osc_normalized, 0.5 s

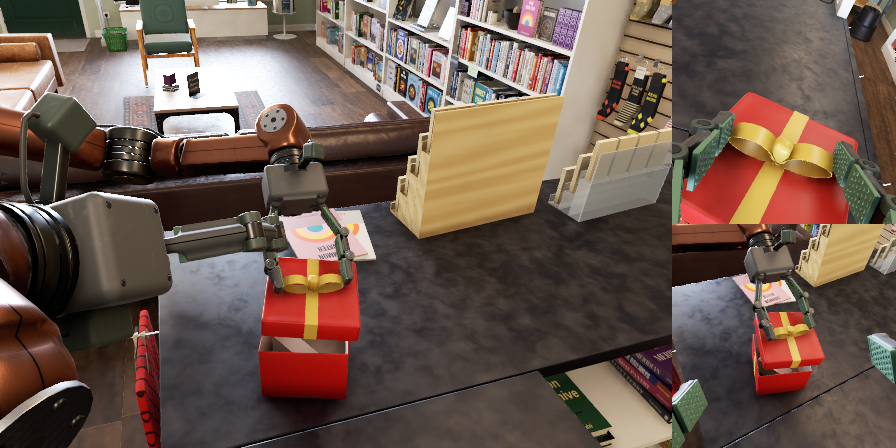R 491 -288 375, 48 69 -54, 87 -34 35, 138. L 642 -108 188, -4 -86 -51, -100 1 5, 91. Camera 491 -662 632, 27 81 -52, 95 -30 3

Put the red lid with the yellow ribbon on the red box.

[0.000, 0.000, 0.000, 0.000, 0.000, 0.000, -1.00, -0.003, -0.005, -0.083, -0.003, 0.000, -0.007, -0.24]
